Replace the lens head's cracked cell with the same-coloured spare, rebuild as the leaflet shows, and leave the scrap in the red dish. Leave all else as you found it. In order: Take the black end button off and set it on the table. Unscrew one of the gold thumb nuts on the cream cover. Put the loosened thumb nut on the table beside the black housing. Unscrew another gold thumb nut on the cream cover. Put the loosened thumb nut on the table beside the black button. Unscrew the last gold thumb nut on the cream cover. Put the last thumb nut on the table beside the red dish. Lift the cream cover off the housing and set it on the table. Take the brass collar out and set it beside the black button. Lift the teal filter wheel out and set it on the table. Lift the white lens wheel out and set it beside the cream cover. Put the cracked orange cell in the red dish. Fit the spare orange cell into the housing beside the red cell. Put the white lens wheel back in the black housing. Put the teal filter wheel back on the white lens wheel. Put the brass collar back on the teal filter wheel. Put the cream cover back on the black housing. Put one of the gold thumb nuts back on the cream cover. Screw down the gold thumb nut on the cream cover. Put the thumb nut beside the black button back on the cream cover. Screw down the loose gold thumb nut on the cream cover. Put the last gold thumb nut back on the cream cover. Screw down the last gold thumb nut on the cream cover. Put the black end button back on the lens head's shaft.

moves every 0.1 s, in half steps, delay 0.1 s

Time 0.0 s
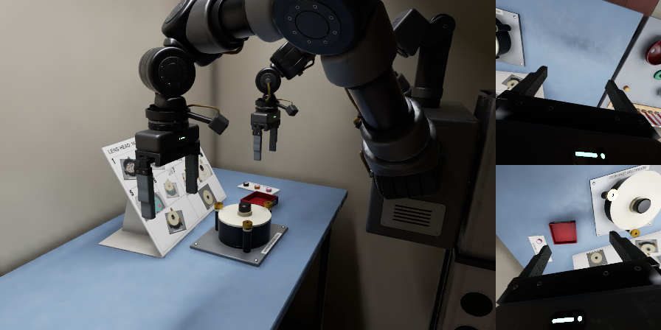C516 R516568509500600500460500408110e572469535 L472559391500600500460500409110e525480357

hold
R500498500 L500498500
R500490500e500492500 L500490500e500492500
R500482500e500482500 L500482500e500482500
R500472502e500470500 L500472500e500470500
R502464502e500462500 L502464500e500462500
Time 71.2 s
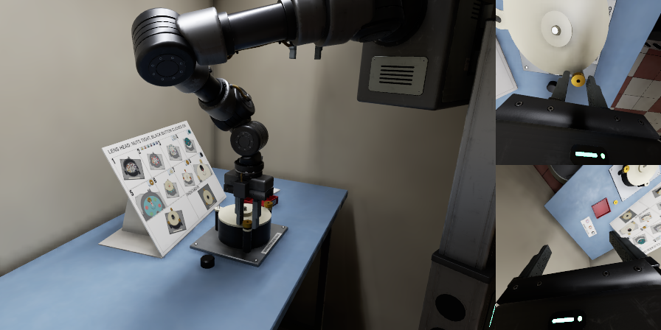C516 R546498547500600500425500433110e608399547 L504597449500600500583500444033e467495411

L500500500500618500467
L500500500500578500500
L500500500500532500500
hold
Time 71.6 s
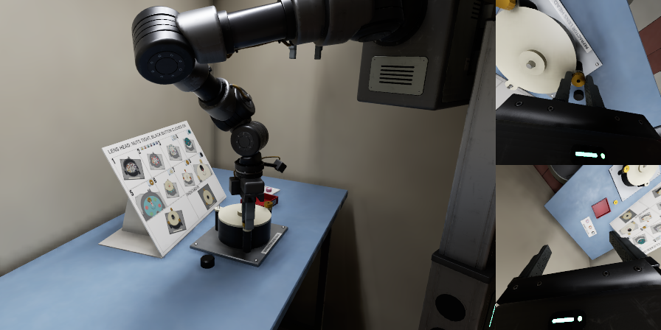C516 R546498547500600500425500433110e608399547 L504597449500600500521500402024e466494412

hold
hold
L501500502500450500500
L501500502500402500500
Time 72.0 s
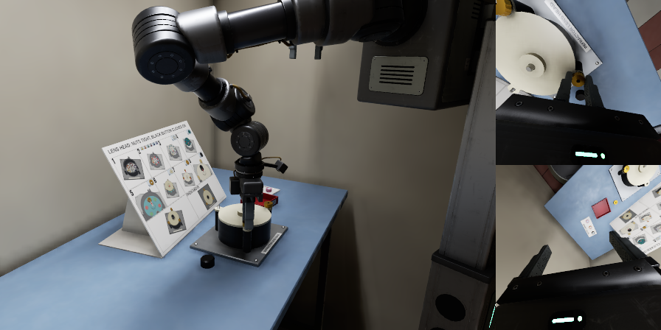C516 R546498547500600500425500433110e608399547 L504597449500600500529500404024e466494412

L500500500500376500500e500500500
L500500500500374500500
L500500500500374500500
L500500500500374500500
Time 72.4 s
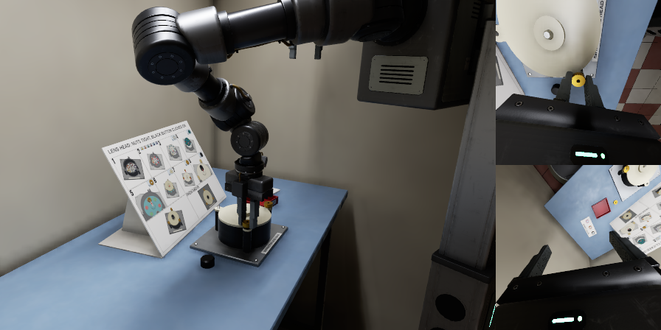C516 R546498547500600500425500433110e608399548 L504597449500600500587500450024e466494412

L500500500500374500500e500502500
L500500500500374500500
L502500499500374500500e499500498
L503500501502374499500
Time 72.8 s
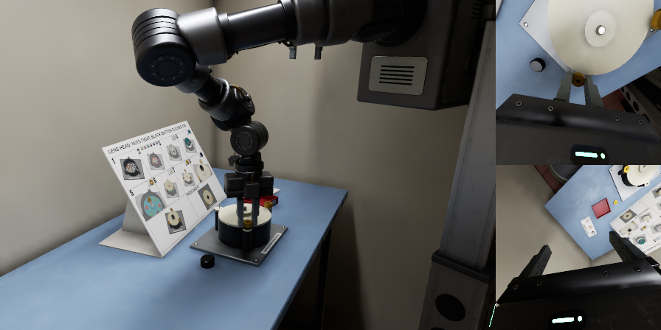C516 R546498547500600500425500433110e608399547 L504597449500600500594500535024e467495411

L503500501502374499500e502500499
L503500501500374500500
L503500501500374500500
L503500501500372500500
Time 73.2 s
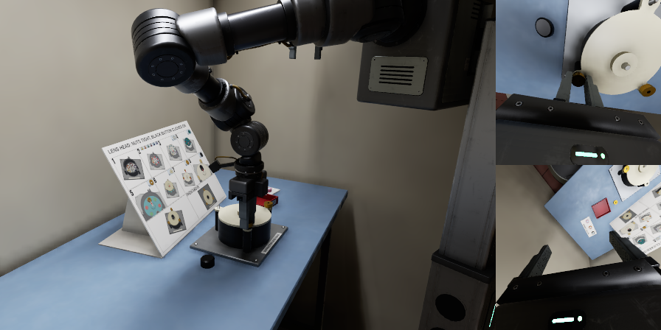C516 R546498547500600500425500433110e608399547 L504597449500600500534500594024e467495411

L503500501502374499500e500498500
L503500501502374499500
L503500501502374499500
L503500501502374499500
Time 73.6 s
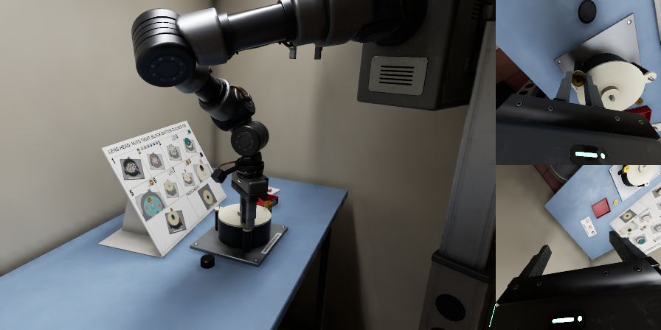C516 R546498547500600500425500433110e608399547 L504597449499600500449499586024e467495411

L503500501502374499500
L501500502502374499500e500498500
L501500502502374499500
L501500502502374499500
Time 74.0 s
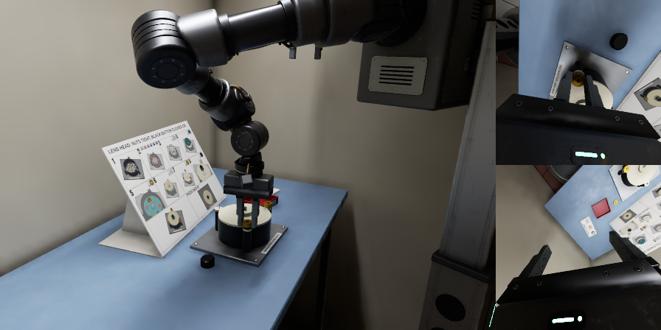C516 R546498547500600500425500433110e608399547 L504597449499600500401499515024e467496410

L501500502502376499500
L501500502502382499500
L501500502500422500500e497498504
L501500502500466500510
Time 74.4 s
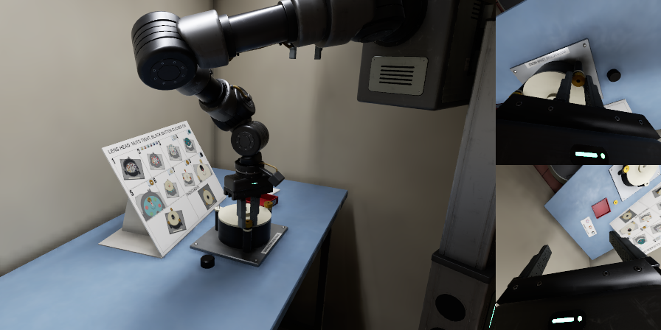C516 R546498547500600500425500433110e608399547 L504597449499600500424500435024e467496410

L501500502500494500509
hold
hold
L500498500500508500500
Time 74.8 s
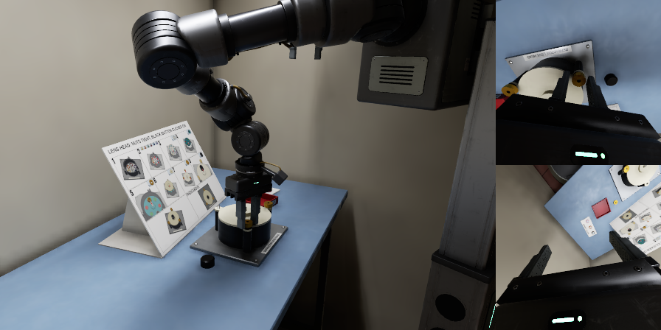C516 R546498547500600500425500433110e608399547 L504597449499600500426500433033e467496411

L500498500500548500500
L500500500500594500500
L502500499500620500500
L500500500500626500500e501498502
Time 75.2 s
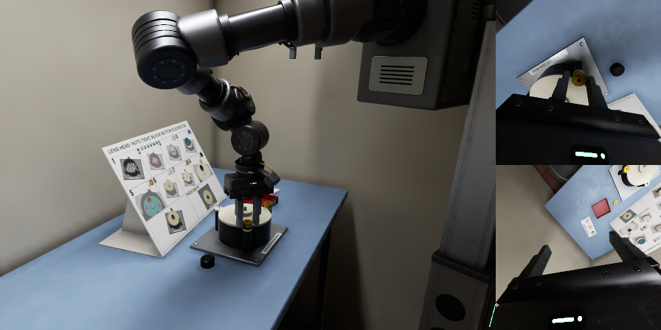C516 R546498547500600500425500433110e608399547 L504597449500600501402500479033e467496410

L500500500500628500500
L500500500498628501500
L500500500498626501500e496496505
L501500502500624500500
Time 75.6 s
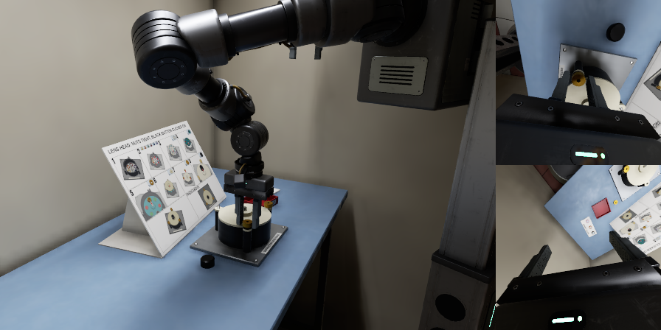C516 R546498547500600500425500433110e608399547 L504597449500600500416500554033e467496410

L500500500500626500500
L501500497500626500500e501498502
L499500498501626502500
L500500500501624502500
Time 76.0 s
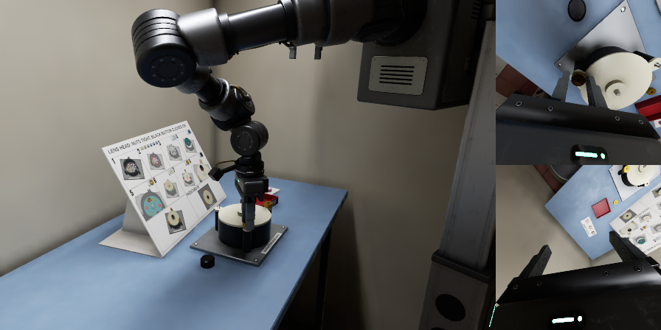C516 R546498547500600500425500433110e608399547 L504597449500600500487500599033e467495411

L501500502500624500500e497496504
L501498502500626500500
L500498500500626500500
L500500500501626502500
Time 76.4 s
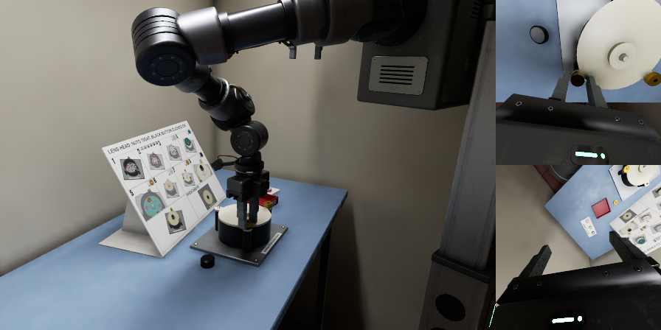C516 R546498547500600500425500433110e608399547 L504597449500600500575500566033e467495411

L500500500501626502500e501498506
L500500500500626500500
L500500500498626501500
L502500499498626501500
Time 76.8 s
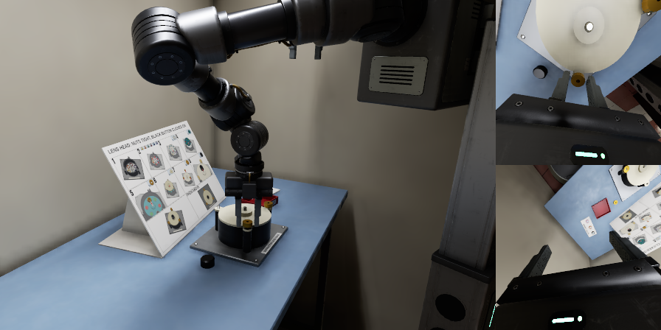C516 R546498547500600500425500433110e608399547 L504597449500600500600500495033e466494412

L502500499500626500500e498496501
L500498500500626500500
L500498500500626500500
L500500500500620500468
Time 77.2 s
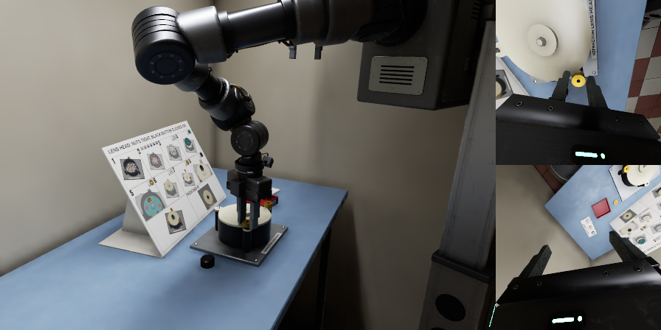C516 R546498547500600500425500433110e608399547 L504597449500600500552500414033e466494412

L500500500500580500500
L500500500
hold
L501500502500500500500
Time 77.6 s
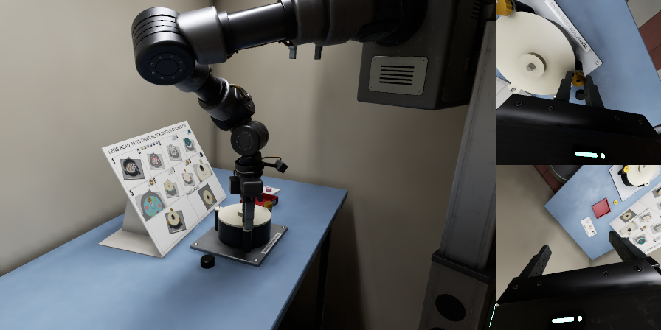C516 R546498547500600500425500433110e608399547 L504597449500600500519500402024e466494411

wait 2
L501500502500450500500e498498505
L501500502500402500500
L501500502500376500500
L501500502500374500500e500502500
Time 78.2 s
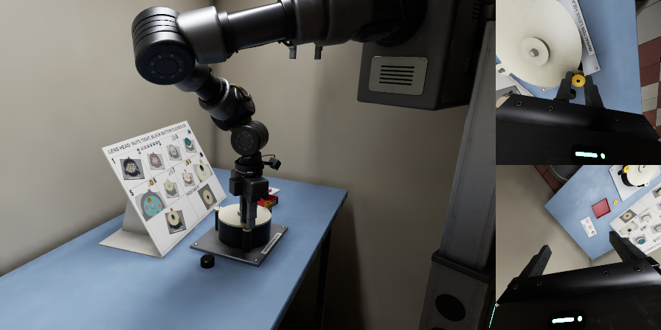C516 R546498547500600500425500433110e608399547 L504597449500600500566500425024e466494412

L501500502502374499500
L501500502502374499500
L501500502500374500500e498500501
L501500502500374500500
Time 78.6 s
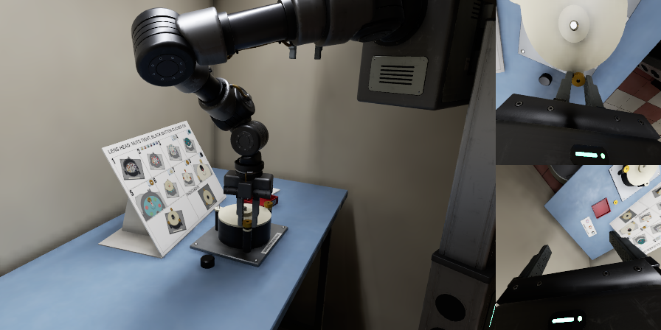C516 R546498547500600500425500433110e608399548 L504597449500600500600500502024e467495411

L501500502500372500500
L503500501502374499500e501500497
L503500501502374499500
L503500501502376499500
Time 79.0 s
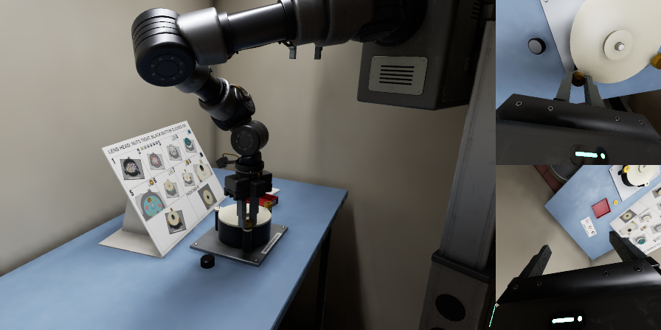C516 R546498547500600500425500433110e608399547 L504597449499600500570500571024e467495411

L503500501500374500500
L503500501502374499500e499498498
L503500501502374499500
L503500501501372497500
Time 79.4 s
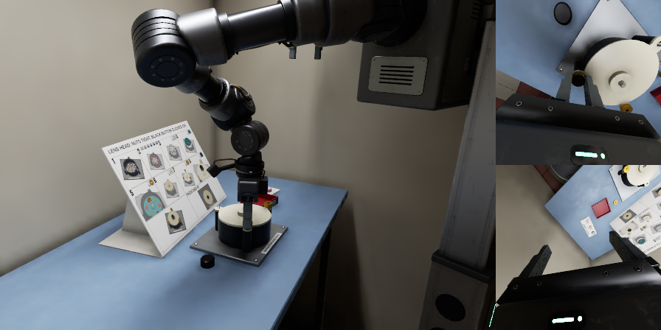C516 R546498547500600500425500433110e608399547 L504597449499600500491499600024e467495411

L503500501501374497500
L501500502502372499500
L501500502500374500500e499500503
L501500502502374499500
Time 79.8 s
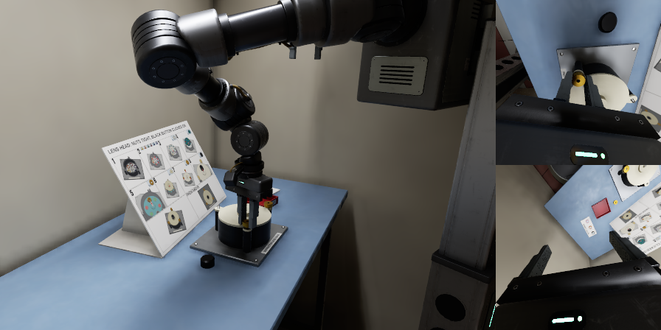C516 R546498547500600500425500433110e608399547 L504597449500600500418500557023e467496410

L501500502502374499500
L501500502502374499500e502500499
L501500502500374500500
L501500502500382500500
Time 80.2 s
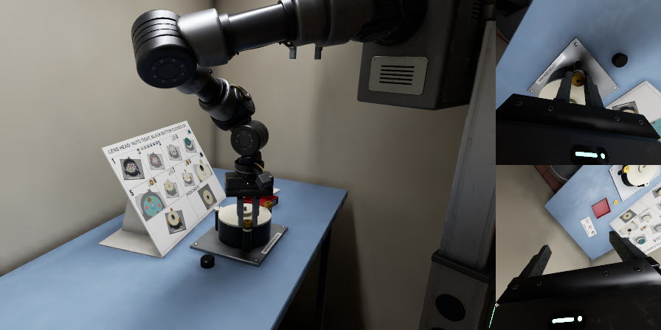C516 R546498547500600500425500433110e608399548 L504596449500600500404500473023e467496410

L501500502502422499500
L501500502502468499510
L501500502500494500509
hold
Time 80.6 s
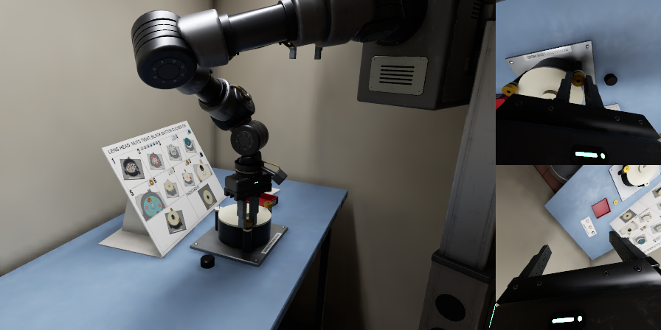C516 R546498547500600500425500433110e608399547 L504596449500600500426500433026e467496410

hold
L500500500500508500500
L502500499500548500500
L502500499500594500500e499498503
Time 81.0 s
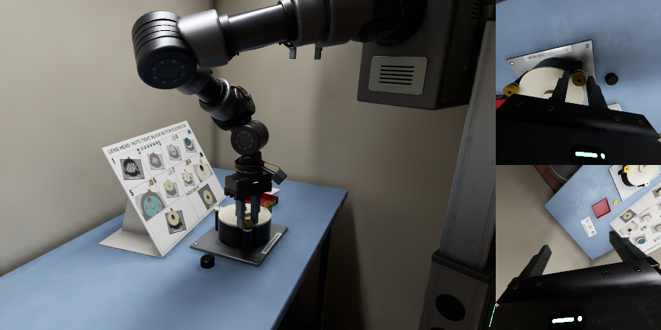C516 R546498547500600500425500433110e608399547 L504597449500600500418500443032e467496410

L502500499500620500500
L500498500500624500500
L500498500500624500500e498494501
L500500500500626500500
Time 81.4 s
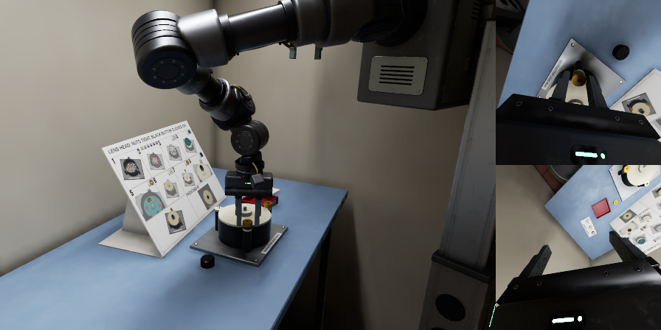C516 R546498547500600500425500433110e608399547 L504596449500600500401500512032e467496410

L500500500500626500500
L500500500500628500500
L500500500501628502500e500498504
L500500500501626502500
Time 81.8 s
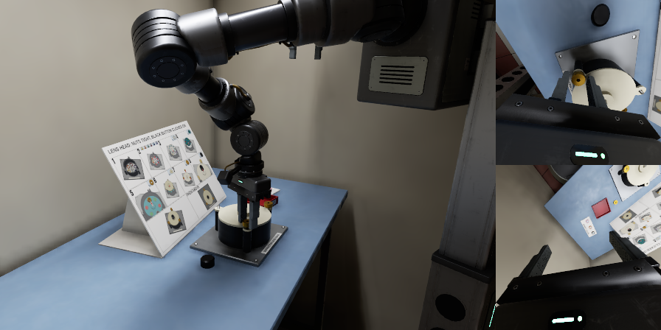C516 R546498547500600500425500433110e608399547 L504596449500600500446500584032e467495410

L500500500501626502500
L500500500498624501500
L500500500498626501500e497496506
L500500500500626500500
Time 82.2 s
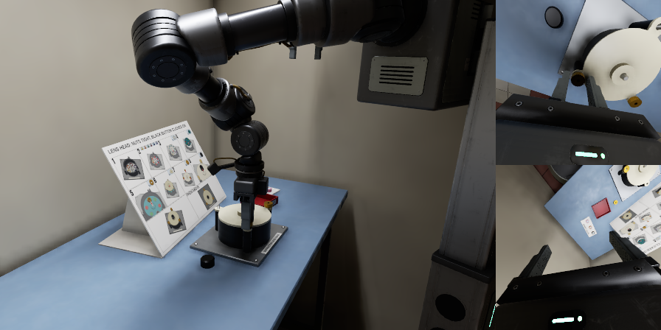C516 R546498547500600500425500433110e608399547 L504597449500600500530500595032e467495411

L500498500500626500500
L502500499500626500500
L500500500500626500500e496494502
L500500500500626500500
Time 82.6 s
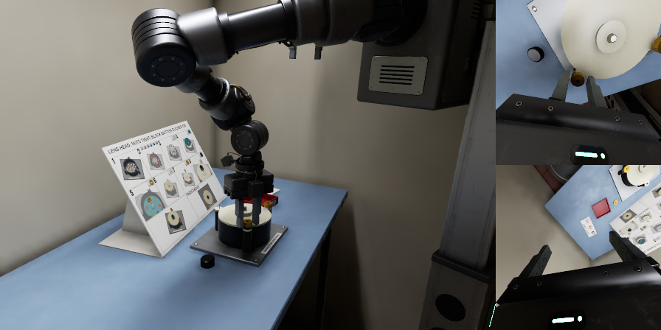C516 R546498547500600500425500433110e608399547 L505597449500600500593500538032e467495411

L501498502501626502500
L500500500500626500500
L500500500500624500500e499496503
L500500500500626500500
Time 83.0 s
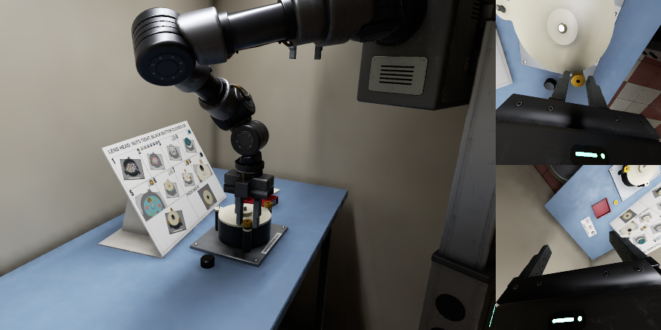C516 R546498547500600500425500433110e608399547 L504597449500600500588500453032e467495411

L500498500500626500500
L502500499498618501468
L502500499500578500500
L500500500500532500500
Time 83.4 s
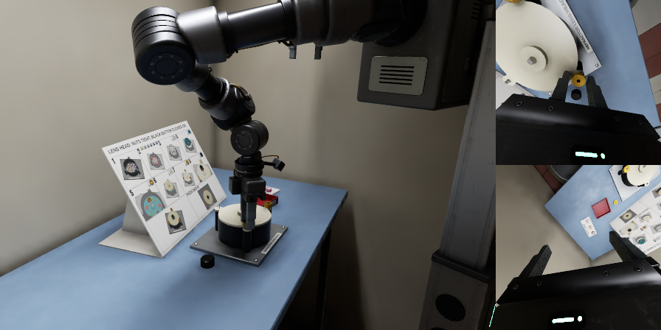C516 R546498547500600500425500433110e608399547 L504597449500600500525500403032e466494412

hold
hold
hold
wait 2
L500500500500452500500e499498503
